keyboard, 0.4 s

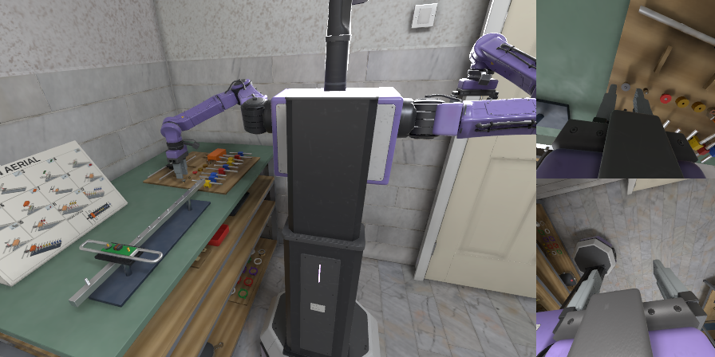R 685 249 896, 0 100 0, 96 0 -28, 94. L -412 480 1031, -1 100 0, 21 0 98, 32. Base. Camera 1315, -2 45 89, 100 5 0

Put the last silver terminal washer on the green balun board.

L> f15
